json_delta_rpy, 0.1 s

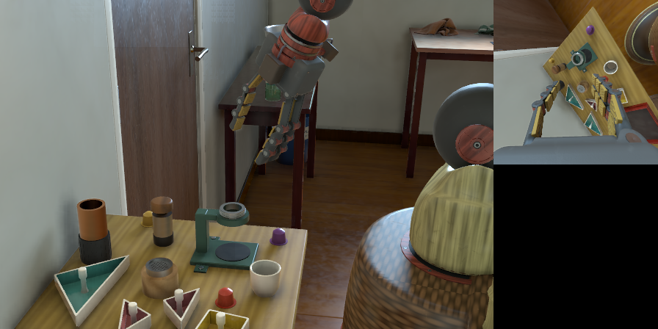R 382 -44 277, 43 -14 -89, -81 37 -45, 71. Camera 24 895 646, 34 -86 -39, -93 -37 0

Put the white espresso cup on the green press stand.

{"arm": {"position": {"x": -2.7, "y": -0.7, "z": -8.1}, "rotation": {"roll": 4.8, "pitch": 1.8, "yaw": -7.4}}}
